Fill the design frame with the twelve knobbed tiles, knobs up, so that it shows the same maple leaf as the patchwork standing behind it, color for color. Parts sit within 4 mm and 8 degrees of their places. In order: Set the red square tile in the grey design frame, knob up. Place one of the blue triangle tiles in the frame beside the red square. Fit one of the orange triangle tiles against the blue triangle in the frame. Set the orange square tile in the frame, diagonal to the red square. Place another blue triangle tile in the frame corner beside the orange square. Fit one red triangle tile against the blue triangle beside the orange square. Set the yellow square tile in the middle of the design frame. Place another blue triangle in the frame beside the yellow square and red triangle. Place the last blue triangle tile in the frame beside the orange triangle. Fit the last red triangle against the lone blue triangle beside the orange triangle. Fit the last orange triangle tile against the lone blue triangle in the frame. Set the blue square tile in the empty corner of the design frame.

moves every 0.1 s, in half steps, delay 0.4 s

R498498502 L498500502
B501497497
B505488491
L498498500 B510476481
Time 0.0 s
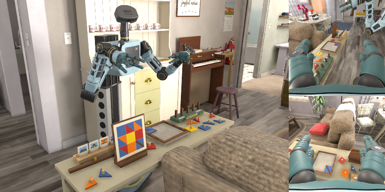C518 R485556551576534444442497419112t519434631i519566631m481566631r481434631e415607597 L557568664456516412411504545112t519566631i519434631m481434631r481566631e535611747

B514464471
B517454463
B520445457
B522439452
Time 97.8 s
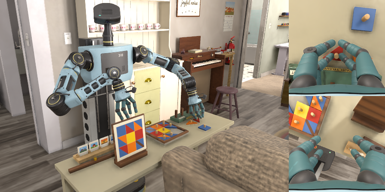C518 R477616536532593484458499409069t519457631i519543631m481543631r481457631e394598527 L583645601528592473433499426003t519509631i519490631m481486631r481512632e547582688

L498482500t500498499i500504498m500505499r500493498
L496470498500504498500t500498499i500503498m500505499
L487452488500512498500
L478440479500524500500
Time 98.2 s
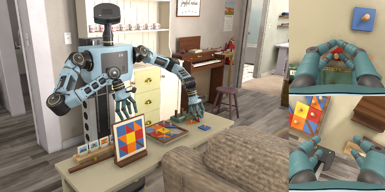C518 R477616536532593484458499409069t519457631i519543631m481543631r481457631e394598527 L583645601528592473433499426000t519506631i519493631m481486631r481511631e547582688

L464440463500534500500
L456450452500542500500
L447468443500546500500
L445484440500546500500i500503499
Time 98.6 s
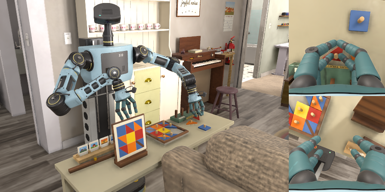C518 R477616536532593484458499409069t519457631i519543631m481543631r481457631e394598527 L582640600528592472430500429000t519506630i519493630m481486631r481510631e547580688

L443494440500546500500
L443498440500546500500
L443498440500546500500
L443498440500546500500
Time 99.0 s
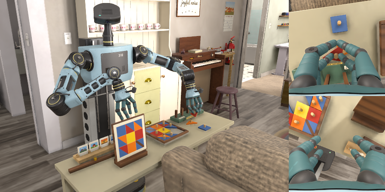C518 R477616536532593484458499409069t519457631i519543631m481543631r481457631e394598526 L575632591521592467415500447000t519506630i519493630m481486631r481510631e549580686

L443498442500546500500
L443498442498546502500
L443498442498546502500
L443498442500546500500
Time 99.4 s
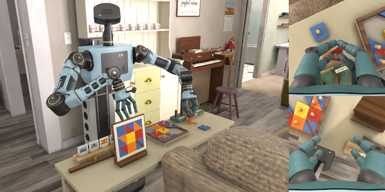C518 R477616536532593484458499409069t519457631i519543631m481543631r481457631e394598527 L565632581511592463404500472000t519506630i519493630m481486631r481510631e550584679

L443498442500546500500
L443498442500546500500
L443498442498546500500
L443500444498546500500
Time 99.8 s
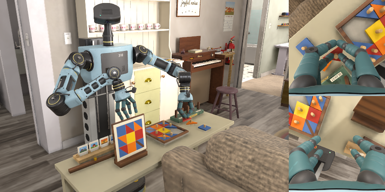C518 R477616536532593484458499409069t519457631i519543631m481543631r481457631e394598526 L556632571501592461400500498000t519506630i519493630m481486631r481510631e550587670

L443502444498546500500
L444504446500546500500
L446506449500546500500
L452508453500544500500
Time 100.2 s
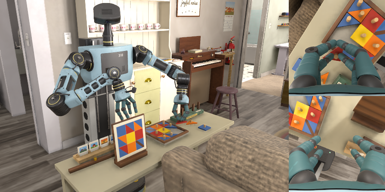C518 R477616536532593484458499409069t519457631i519543631m481543631r481457631e394598526 L546632561490592463403500525000t519506630i519493630m481486631r481510631e549589659

L462508465498536500500
L473506476498528500500
hold
L494500497
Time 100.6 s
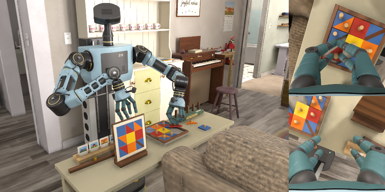C518 R477616536532593484458499409069t519457631i519543631m481543631r481457631e394598526 L537633552480592467413500550000t519506630i519493630m481486631r481510631e547590648

L498498502500502500500
hold
hold
hold
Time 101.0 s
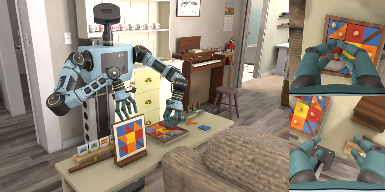C518 R477616536532593484458499409069t519457631i519543631m481543631r481457631e394598526 L532635548476592470422500563000t519506630i519493630m481486631r481510631e545590641

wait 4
L499510504500498502500
L498522504
L498530504
L498528502
L498524502
L496518499
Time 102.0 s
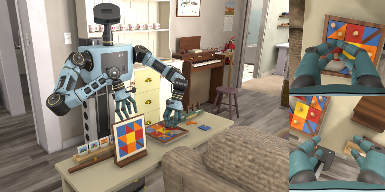C518 R477616536532593484458499409069t519457631i519543631m481543631r481457631e394598526 L532635548475592470422500563000t519506630i519493630m481486631r481510631e545590641

L494512499
L494508499
L496504499
hold
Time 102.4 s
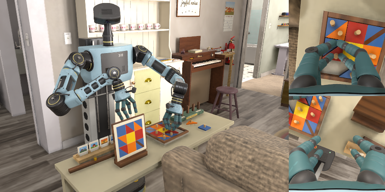C518 R477616536532593484458499409069t519457631i519543631m481543631r481457631e394598526 L532640548475592470422499563000t519506630i519493630m481486631r481510631e545591641

hold
hold
Lt500500499i500502499m500504498r500496498
L500496502t500507500i500495500m500499499r500503499
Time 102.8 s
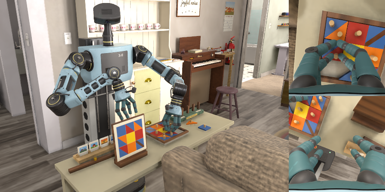C518 R477616536532593484458499409069t519457631i519543631m481543631r481457631e394598527 L531642547475592470422499563000t519506630i519493630m481486631r481510631e544592641

Lt500514501i500487501m500493500r500510500
Lt500515501i500484501m500491500r500512500
L498496502r500510500
L498494502
L499486504
L505478509
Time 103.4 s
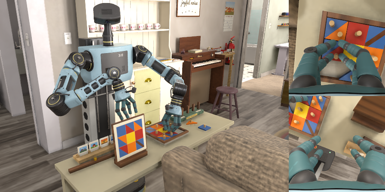C518 R477616536532593484458499409069t519457631i519543631m481543631r481457631e394598526 L531641547475592470422499563007t519512630i519489631m481484631r481513631e544592641

L517466522
L531458540502502498500
L552458565
L570466586504504497500e525482570
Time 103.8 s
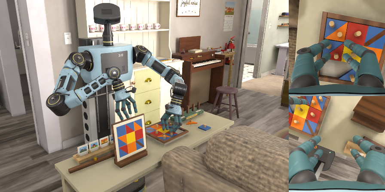C518 R477616536532593484458499409069t519457631i519543631m481543631r481457631e394598526 L531641547475592470422499563030t519523631i519477631m481477631r481523631e544592641

L582482601e522486583
L589496608504504497500
L589512610504506497500
L589524608
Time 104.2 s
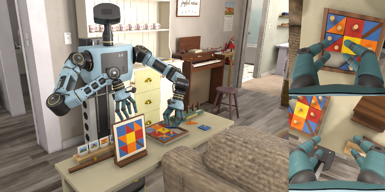C518 R477616536532593484458499409069t519457631i519543631m481543631r481457631e394598527 L536634553475592470422500563030t519523631i519477631m481477631r481523631e547589646

L583534604504506497500
L577538595504504497500
L559534572
L540526552
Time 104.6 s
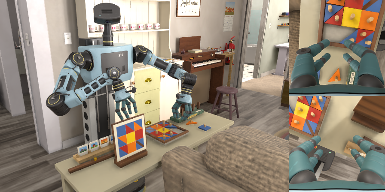C518 R477616536532593484458499409069t519457631i519543631m481543631r481457631e394598527 L550633570477593472424500564030t519523631i519477631m481477631r481523631e551586661

L521514527502502498500
hold
hold
hold
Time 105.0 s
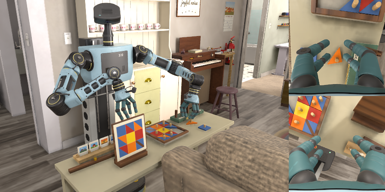C518 R477616536532593484458499409069t519457631i519543631m481543631r481457631e394598527 L564639586477594475425500567030t519523631i519477631m481477631r481523631e551584672

hold
hold
hold
L496500499
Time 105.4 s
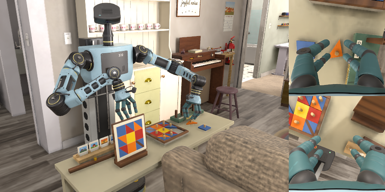C518 R477616536532593484458499409069t519457631i519543631m481543631r481457631e394598527 L566641589478594476426500567030t519523631i519477631m481477631r481523631e551583674

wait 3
L498510500t500495500i500506500m500504500r500496500
L498520500
L498526500t500495500i500506500m500504500r500496500
L498522500t500495500i500506500m500504500r500496500
L498514502t500495500i500506500m500504500r500496500
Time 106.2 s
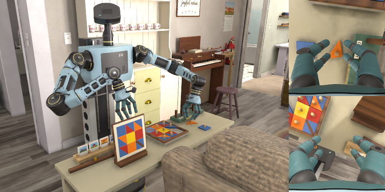C518 R477616536532593484458499409069t519457631i519543631m481543631r481457631e394598527 L566641589478594476426500567030t519523631i519477631m481477631r481523631e551584674

Lt500495500i500506500m500504500r500496500
Lt500495500i500506500m500504500r500496500
Lt500495500i500506500m500504500r500496500
Lt500495500i500506500m500504500r500496500
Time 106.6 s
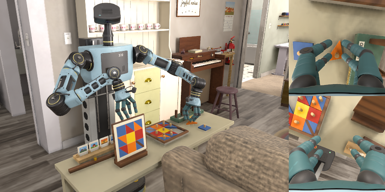C518 R477616536532593484458499409069t519457631i519543631m481543631r481457631e394598527 L566645589478594476426500567018t519517631i519483631m481481631r481519631e550585673

Lt500495500i500506500m500504500r500496500
Lt500495500m500504500r500496500
Lt500498499i500504498m500503499r500497499
L498498500i500505497m500504498r500496498
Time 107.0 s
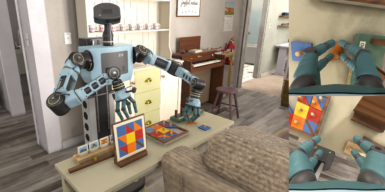C518 R477616536532593484458499409069t519457631i519543631m481543631r481457631e394598527 L566646589478594476426500567005t519511631i519490631m481485631r481515631e550585673

L498494500t500499498
L498482500500498498500r500496498
L498468500500496498500
L496452498500486500500
L493440493500476500500
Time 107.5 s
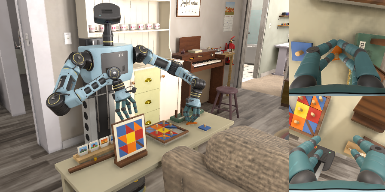C518 R477616536532593484458499409069t519457631i519543631m481543631r481457631e394598527 L566646589478594476426500567000t519507631i519494631m481487631r481513631e550585673

L489440489500464500500
L486450484500458500500
L484468480500454500500
L484484480500452500500
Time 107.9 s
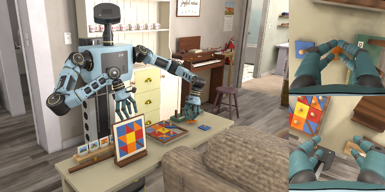C518 R477616536532593484458499409069t519457631i519543631m481543631r481457631e394598527 L566641589479595475424500565000t519508630i519495631m481487631r481512631e551584674

L482494480500452500500
L482498482500452500500
L482498482498452500500
L482500482498452500500
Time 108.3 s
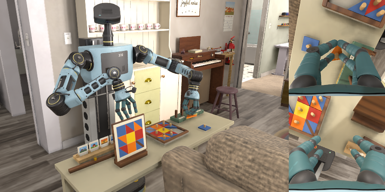C518 R477616536532593484458499409069t519457631i519543631m481543631r481457631e394598527 L564633586485595471412500547000t519508630i519495631m481487631r481512631e551581676

L482500482498452500500
L482500482500452502500
L484498482500452500500
L484498484500452500500
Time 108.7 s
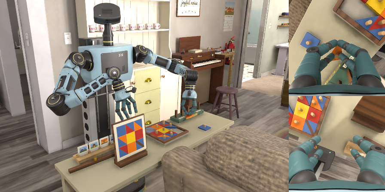C518 R477616536532593484458499409069t519457631i519543631m481543631r481457631e394598527 L562632583494595468402500520000t519508630i519495631m481487631r481512631e551582675

L484498484500452500500
L482498484500452500500
L482498484500452500500
L482498484500452500500
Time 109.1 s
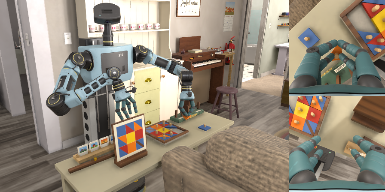C518 R477616536532593484458499409069t519457631i519543631m481543631r481457631e394598527 L560632579502595468400500492000t519508630i519495631m481487631r481512631e551584673

L482498486498452500500i500503498
L484500486500452500500
L483500488500452500500
L482500486500452500500
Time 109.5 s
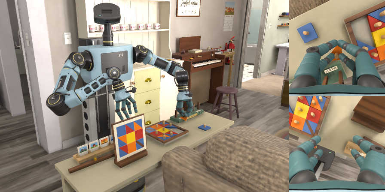C518 R477616536532593484458499409069t519457631i519543631m481543631r481457631e394598527 L557632577511595470406500465000t519508630i519495631m481487631r481512631e550586669

L482498486500452498500
L482498486500452498500
L481498488500452500500
L481498488500452500500
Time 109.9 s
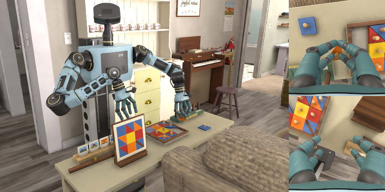C518 R477616536532593484458499409069t519457631i519543631m481543631r481457631e394598527 L555632574519595474420500440000t519508630i519494630m481487631r481512631e549589664

L481498488500452500500
L479498487500452500500e494500455
L479500487500452500500e502486456
L479498487500452500500e508474457
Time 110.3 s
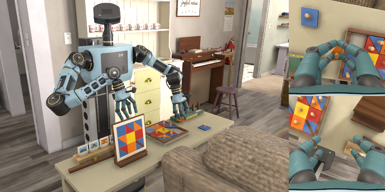C518 R477616536532593484458499409069t519457631i519543631m481543631r481457631e394598527 L552632572526595480440500420000t519508630i519494630m481487631r481512631e548592657

L481498490500452500500e508468455
L479498489500452500500e506466454
L479498489500452500500e504466454
L479498487500452500500e502466454
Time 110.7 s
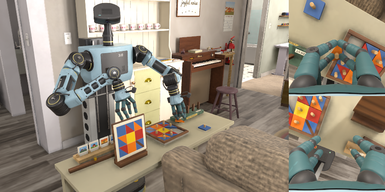C518 R477616536532593484458499409069t519457631i519543631m481543631r481457631e394598527 L549632569530595488464500407000t519508630i519494630m481487631r481512631e546593650

L479498489500452500500e498470453
L479500489500452500500e494474455
L479502489500452500500e490480456
L477506489500452500500e487482458
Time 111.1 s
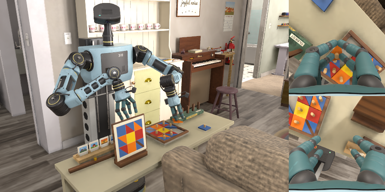C518 R477616536532593484458499409069t519457631i519543631m481543631r481457631e394598526 L546632567532595497492500400000t519508630i519494630m481487631r481512631e547587643

L477508489500452500500e487482460
L479508491500454500500e487484462
L485506494500462500500e490484470
L488506496500472500500e493488479
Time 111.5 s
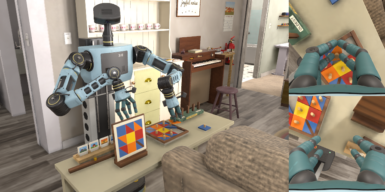C518 R477616536532593484458499409069t519457631i519543631m481543631r481457631e394598527 L543633565532595507520500402000t519508630i519494630m481487631r481512631e547583635

L494502499498484500500e497492490
hold
hold
hold
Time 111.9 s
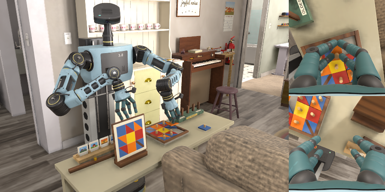C518 R477616536532593484458499409069t519457631i519543631m481543631r481457631e394598527 L539634564529594515545500411000t519508630i519494630m481487631r481512631e545580629

L500498502500500500500
hold
L500506502
L500518502502498500500
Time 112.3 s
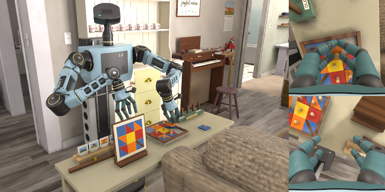C518 R477616536532593484458499409069t519457631i519543631m481543631r481457631e394598527 L539635563528595517551500414000t519508630i519494630m481487631r481512631e544579628

L499528504502496500500
L499530504
L499526504
L498520504
L495514505
L495510505
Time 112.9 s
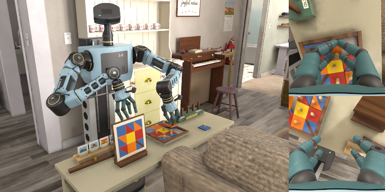C518 R477616536532593484458499409069t519457631i519543631m481543631r481457631e394598527 L539637563528594518552501415000t519508630i519494630m481487631r481512631e544580627

L495506505
hold
hold
hold
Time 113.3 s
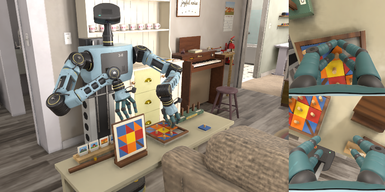C518 R477616536532593484458499409069t519457631i519543631m481543631r481457631e394598527 L539641564528594518553501415000t519508630i519494630m481487631r481512631e543581628

hold
hold
hold
L499500504
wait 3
L500498502
L500496502t500502500i500498500m500500499r500500499
Lt500510501i500489501m500494500r500506500
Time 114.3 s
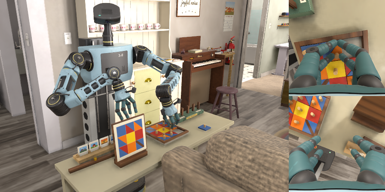C518 R477616536532593484458499409069t519457631i519543631m481543631r481457631e394598527 L538642565528594518553501415000t519508630i519494630m481487631r481512631e543582628

L500496502t500515501i500484501m500490501r500510501
L500496502i500485501r500510501
L500494502m500494500
L502488502500502500500r500503500
L504478502500504500500
L518466504500514500500
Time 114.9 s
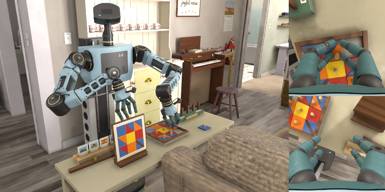C518 R477616536532593484458499409069t519457631i519543631m481543631r481457631e394598527 L538642565528594518553501415013t519516631i519487631m481483631r481517631e543582628

L533456508500524500500
L557458513500536498500
L575464516500544498500
L587478517500548498500
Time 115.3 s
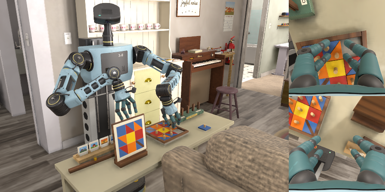C518 R477616536532593484458499409069t519457631i519543631m481543631r481457631e394598527 L539640565528594518552501415030t519523631i519477632m481477631r481523631e544581628

L590488518500548498500
L590496520500548498500
L590498520500548498500
L590500520498548498500
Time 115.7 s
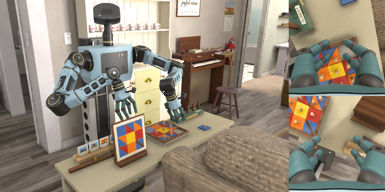C518 R477616536532593484458499409069t519457631i519543631m481543631r481457631e394598527 L546633566531594513536501407030t519523631i519477632m481477631r481523631e548577633

L592504520498550498500
L590514520498550498500
L590522520498550498500
L584532519498548498500
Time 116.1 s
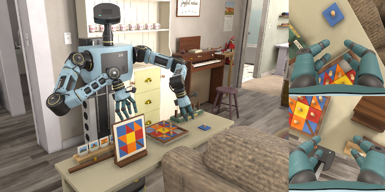C518 R477616536532593484458499409069t519457631i519543631m481543631r481457631e394598527 L562632568534594504509501400030t519523631i519477632m481477631r481523631e553573642

L576534518498546498500
L557532513498538498500
L539524509498530498500
L520516505
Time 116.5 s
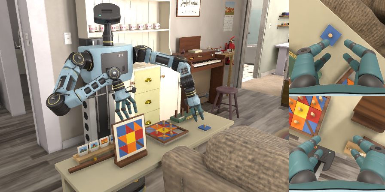C518 R477616536532593484458499409069t519457631i519543631m481543631r481457631e394598527 L577634571534594493480500402030t519523631i519477632m481477631r481523631e555572651

L508506503
hold
hold
hold
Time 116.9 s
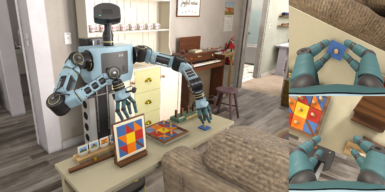C518 R477616536532593484458499409069t519457631i519543631m481543631r481457631e394598527 L588640573532594485458500409030t519523631i519477632m481477631r481523631e555573655

hold
hold
L496498499
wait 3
L498512500500502500500t500495500i500506500m500504500r500495500
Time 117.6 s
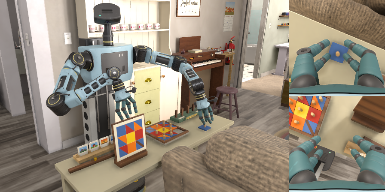C518 R477616536532593484458499409069t519457631i519543631m481543631r481457631e394598527 L590641573532593484455500411030t519523631i519477632m481477631r481523631e555573656

L498524498
L496530499t500495500i500506500m500504500r500495500
L498524500t500495500i500506500m500504501r500495500
L498514502t500495500i500506500m500504501r500495500
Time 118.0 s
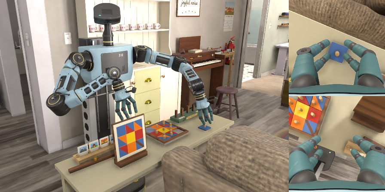C518 R477616536532593484458499409069t519457631i519543631m481543631r481457631e394598527 L589641573532593484455500411030t519523631i519477632m481477631r481523631e555573655

Lt500495500i500506500m500505500r500495500
Lt500494500i500506500m500506500r500495500
Lt500495500i500506500m500506500r500495500
Lt500494500i500506500m500506500r500495500
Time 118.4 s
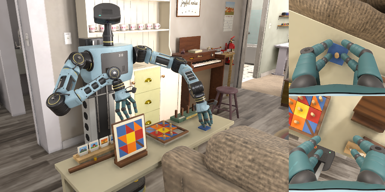C518 R477616536532593484458499409069t519457631i519543631m481543631r481457631e394598527 L589645573532593484454500411016t519516631i519484632m481482631r481517631e555575654

Lt500494500i500506500m500501500r500499500
Lt500498499i500503498m500505498r500496498
Lt500497498i500507496m500510496r500491496
L498498502t500499498i500504497m500507497r500493497
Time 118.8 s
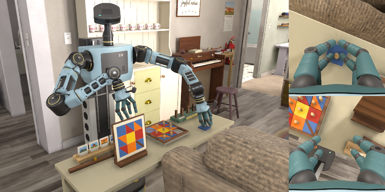C518 R477616536532593484458499409069t519457631i519543631m481543631r481457631e394598527 L589646573532593484454500411003t519510631i519491632m481487632r481512632e555575654

L498494502i500504498
L496482501
L492468497
L479452491
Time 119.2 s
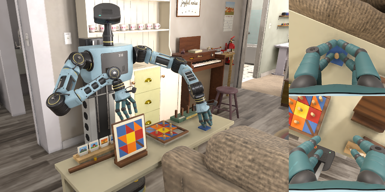C518 R477616536532593484458499409069t519457631i519543631m481543631r481457631e394598527 L589646573532593484454500411000t519507631i519494631m481488632r481512631e555575654

L462440483
L435440471
L414448463
L399470457502502500500
